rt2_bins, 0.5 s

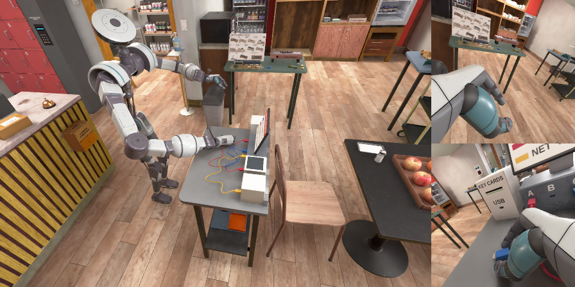R 733 -52 18, -5 82 -57, 100 7 1, 16, tips 22 32 153, 23 84 155, 9 54 92. L 616 421 195, 74 -6 -67, -9 -100 0, 17, tips 21 -32 153, 23 -84 155, 9 -54 92. Base. Camera 971 -1266 1023, -21 73 -65, 97 22 -6

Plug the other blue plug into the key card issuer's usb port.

0 131 128 125 130 128 131 219 128 127 128 128 128 128 128 128 128 128 128 128 128 128 128 220 128 128 128 128 128 128 128 128 128 128 128 128
